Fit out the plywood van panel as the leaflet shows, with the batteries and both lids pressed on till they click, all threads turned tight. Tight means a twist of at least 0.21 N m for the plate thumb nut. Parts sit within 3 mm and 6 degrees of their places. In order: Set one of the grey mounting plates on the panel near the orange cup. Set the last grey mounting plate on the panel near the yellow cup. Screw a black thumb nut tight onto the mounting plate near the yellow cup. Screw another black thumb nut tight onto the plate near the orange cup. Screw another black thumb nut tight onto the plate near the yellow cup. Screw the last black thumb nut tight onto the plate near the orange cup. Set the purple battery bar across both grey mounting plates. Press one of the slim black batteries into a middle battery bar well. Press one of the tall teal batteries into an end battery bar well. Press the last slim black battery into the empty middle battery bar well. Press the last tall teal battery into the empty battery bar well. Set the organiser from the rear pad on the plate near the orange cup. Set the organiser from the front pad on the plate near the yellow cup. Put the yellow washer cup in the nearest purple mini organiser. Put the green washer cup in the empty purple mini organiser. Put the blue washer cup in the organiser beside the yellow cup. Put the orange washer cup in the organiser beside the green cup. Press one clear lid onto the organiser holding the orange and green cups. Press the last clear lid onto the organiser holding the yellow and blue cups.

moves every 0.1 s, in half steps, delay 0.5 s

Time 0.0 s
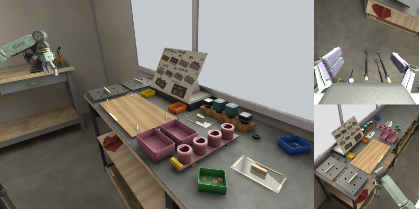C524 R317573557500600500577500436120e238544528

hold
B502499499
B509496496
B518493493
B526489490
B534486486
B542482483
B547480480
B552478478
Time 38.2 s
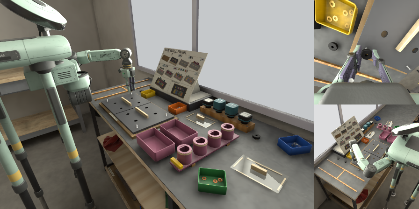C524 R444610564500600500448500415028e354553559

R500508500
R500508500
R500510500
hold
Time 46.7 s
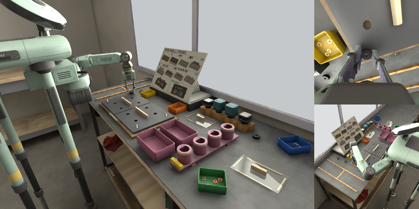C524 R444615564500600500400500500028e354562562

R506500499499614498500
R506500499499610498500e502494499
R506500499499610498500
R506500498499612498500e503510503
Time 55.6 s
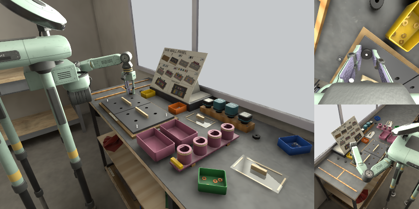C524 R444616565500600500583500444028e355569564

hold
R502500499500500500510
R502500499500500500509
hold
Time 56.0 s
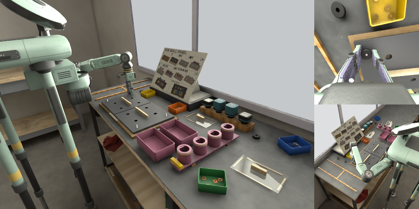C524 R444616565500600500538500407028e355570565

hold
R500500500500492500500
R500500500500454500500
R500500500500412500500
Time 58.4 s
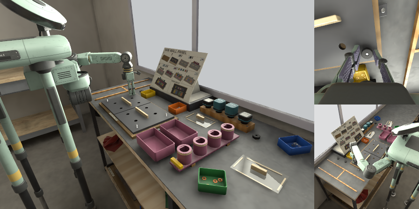C524 R444616564500600500444500583037e354554560

R500500500500390500500e501496497
R500500500500398500500e501506502
R500500500500434500500
R500500500500478500500
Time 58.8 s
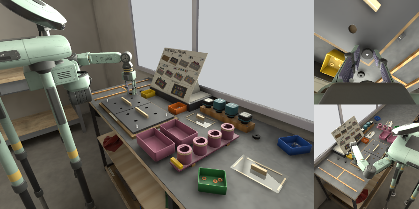C524 R444616564500600500401500514037e354554560

hold
hold
R500500500500500500487
hold
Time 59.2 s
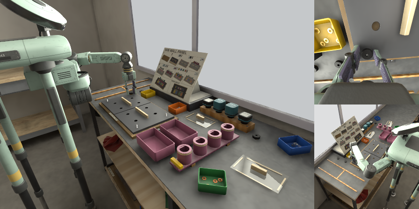C524 R444616564500600500419500442037e354554560

hold
hold
hold
hold
R503500501500500500494
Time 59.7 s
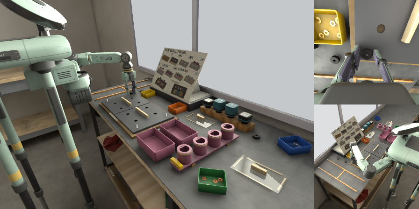C524 R444616564500600500422500438035e354554560

hold
R503500501500508500500
R501500502500546500500
R503500501500588500500
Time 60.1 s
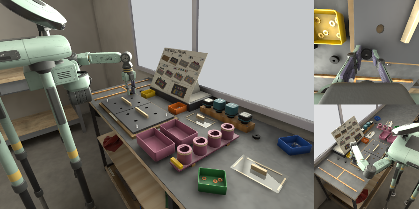C524 R444616564500600500422500438028e354554560

R503500501500608500500e500544515
R503500501500612500500
R503500503500612500500
R503500503500612500500
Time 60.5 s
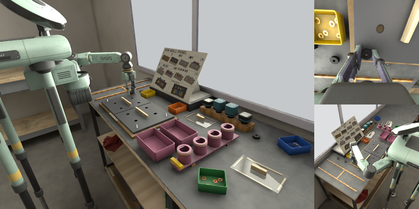C524 R444616564500600500418500443028e354555560

R505500502500614500500
R504500500499612498500
R504500500499612498500e505506502
R506500499499610498500e500498500
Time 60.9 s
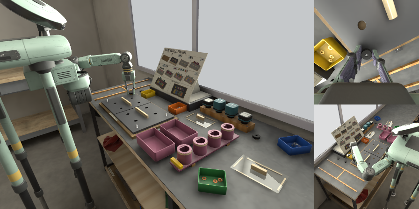C524 R444616564500600500402500518028e354564563

R506500499499612498500
R506500499499612498500e500498500
R506500498499612498500e499492498
R506500498499614498500
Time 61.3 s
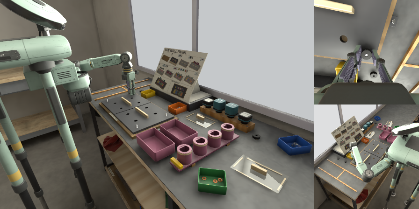C524 R444616564499600500448500585028e355568564

R506500498499612498500e500500500
R506500498497614499500e500496500
R505500496497612499500
R505500496498612501500e500494500
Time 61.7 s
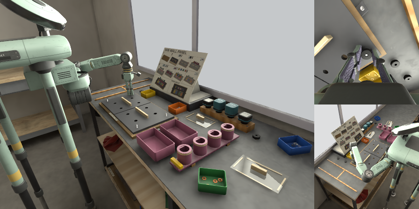C524 R444616565499600500529500596028e355568564

R503500497498614501500
R503500497498614501500e502512504
R503500497498612501500e497492499
R503500497500614500500e499490498
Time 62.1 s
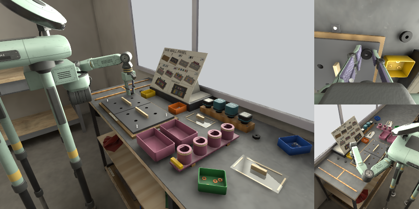C524 R444616565500600501590500543028e355570564

R501500497500612500500
R501500497500606500500
R501500497500568500500
hold
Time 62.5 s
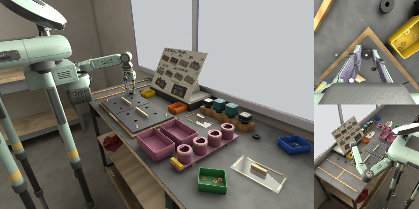C524 R444616565500600500592500462028e355569564

hold
hold
R499500498500500500510
R499500498500500500509
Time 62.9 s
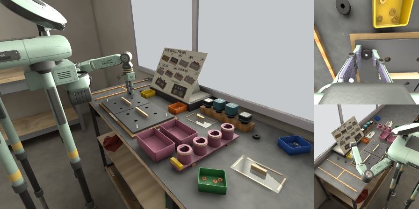C524 R444616565500600500537500407028e355572565

hold
hold
R501500502500474500500
R501500502500430500500
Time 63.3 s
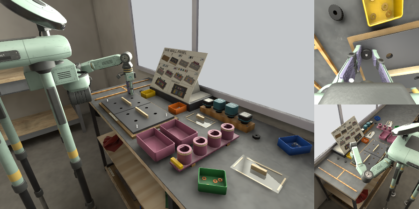C524 R444616565500600500535500406029e355572565

R500500500500400500500
R500500500500390500500
R500500500500390500500
R500500500500388500500
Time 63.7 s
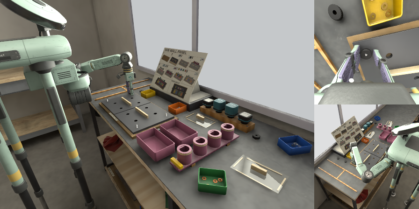C524 R444616565500600500548500413037e355572565

R500500500499386498500e494460487
R500500500499390498500
R500500500500390500500
R500500500500390500500
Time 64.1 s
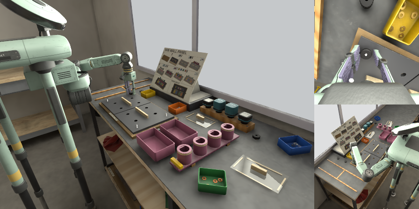C524 R444616565500600500594500466037e355565563

R500500500500388500500e497480493
R500498500499390498500e497496497
R500500500499388498500e498494496
R500500500500388500500e501504502
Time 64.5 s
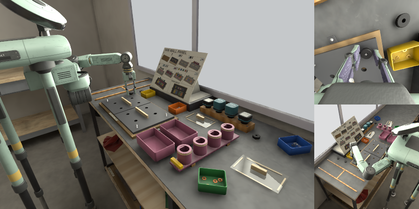C524 R444616564500600500588500547037e354557561

R500500500500388500500
R500500500500390500500e501504502
R500500500500390500500e500500500
R500500500500388500500e501504502
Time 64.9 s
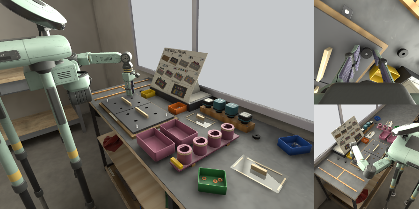C524 R444616564500600500512500599037e354554559

R500500500500388500500e500500500
R500500500500388500500e500500500
R500500500500386500500e500502500
R500500500500390500500e500500500
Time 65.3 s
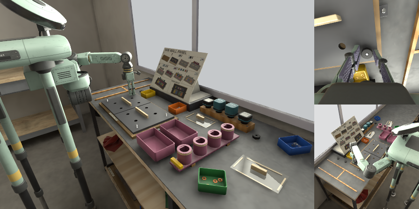C524 R444616564500600500443500582037e354554560

R500500500500390500500e499506503
R500500500500390500500
R500500500500416500500
R500500500500458500500
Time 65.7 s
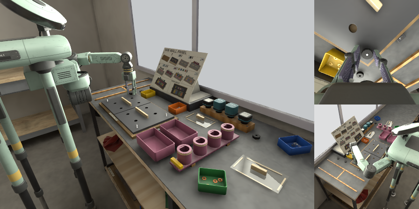C524 R444616564500600500401500511037e354554560

R500500500500490500500
hold
hold
R500500500500500500483
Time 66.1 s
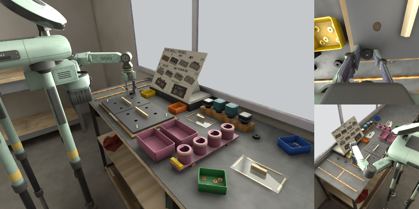C524 R444616565500600500421500439037e354551559

hold
hold
hold
hold
hold
